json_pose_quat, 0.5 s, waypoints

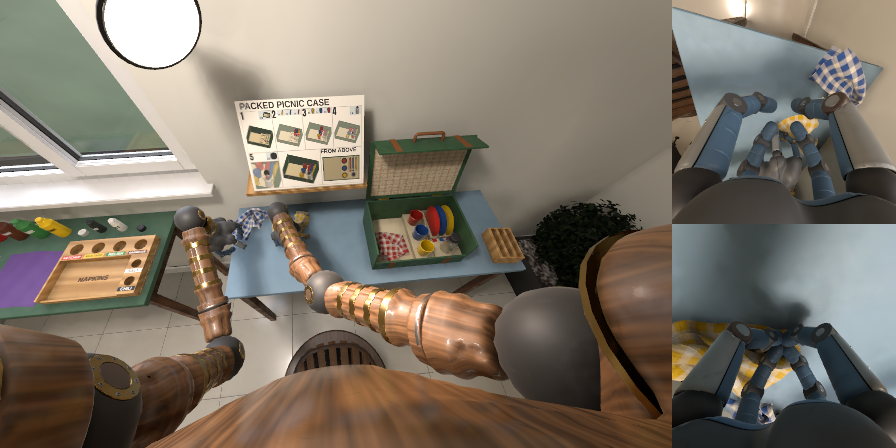R 647 151 13, 4 0 -100, -30 95 -1, 4, tips 0 -13 174, 9 -2 171, -3 11 172, -11 1 173. L 604 360 154, 20 -11 -97, 54 84 2, 35, tips 0 28 179, 27 0 178, 0 -27 179, -27 0 179. Base. Camera 105 -6 1006, 53 -7 -84, -13 -99 0
{"right": {"position": [0.647, 0.151, 0.013], "rotation": [0.017, -0.154, 0.988, -0.004], "gripper": 0.004, "thumb": [0.000, -0.013, 0.174], "index": [0.009, -0.002, 0.171], "middle": [-0.003, 0.011, 0.172], "ring": [-0.011, 0.001, 0.173]}, "left": {"position": [0.604, 0.360, 0.154], "rotation": [0.114, 0.280, 0.953, -0.025], "gripper": 0.035, "thumb": [0.000, 0.028, 0.179], "index": [0.027, 0.000, 0.178], "middle": [0.000, -0.027, 0.179], "ring": [-0.027, 0.000, 0.179]}, "base": [0.000, 0.000, 0.000]}

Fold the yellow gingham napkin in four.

{"right": {"position": [0.646, 0.150, 0.022], "rotation": [0.016, -0.155, 0.988, -0.003], "gripper": 0.000, "thumb": [0.000, 0.006, 0.160], "index": [-0.017, 0.000, 0.151], "middle": [0.000, -0.017, 0.151], "ring": [0.017, 0.000, 0.151]}, "left": {"gripper": 0.036, "index": [0.028, 0.000, 0.178], "middle": [0.000, -0.028, 0.178], "ring": [-0.028, 0.000, 0.178]}}
